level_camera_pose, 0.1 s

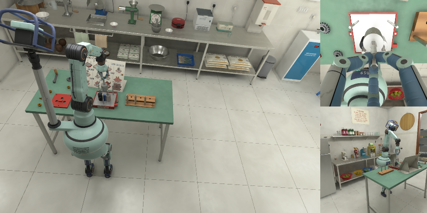R -364 1174 1389, 1 100 0, 86 -1 -52, 5, tips 0 -10 146, 9 6 146, -9 5 146. Base. Camera 1437, 8 73 68, 99 -11 0
R409794597501600500586499448005t500500500i500500500m500500500 B500500500

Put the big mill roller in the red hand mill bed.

R409795597501600500586499448017t500522486i475485479m527485478
